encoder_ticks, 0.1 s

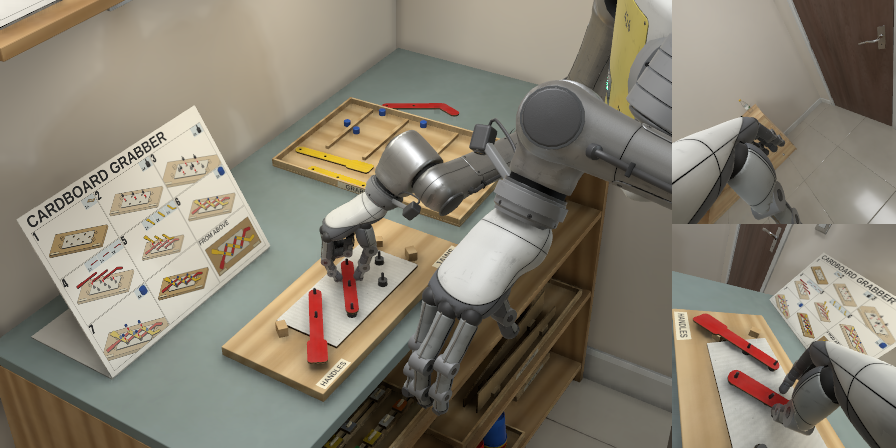R joints 5 26 -42 110 -1 -66 46, 505 -151 52, -2 5 -100, 99 12 -1, 8, tips 16 34 134, 17 68 135, 7 48 70, -11 45 65. L joints 120 137 -102 137 -108 91 -111, 325 507 479, 0 -1 -100, -64 -76 1, 104, tips 9 10 133, 25 -112 135, 6 -113 135, -11 -113 131. Torso joints 913. Base. Camera 345 1254 1159, 10 -81 -58, -99 -10 -4
2101,2344,1566,3305,2040,1297,2568,8,16,34,134,17,68,135,7,48,70,-11,45,65,3408,3605,891,3605,823,3089,783,104,9,10,133,25,-112,135,6,-113,135,-11,-113,131,913,0,0,2048

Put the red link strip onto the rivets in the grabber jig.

2102,2343,1566,3303,2040,1297,2568,27,14,21,135,16,81,135,6,47,79,-11,44,71,3408,3605,891,3605,823,3089,783,104,9,10,133,25,-112,135,6,-113,135,-11,-113,131,913,0,0,2048
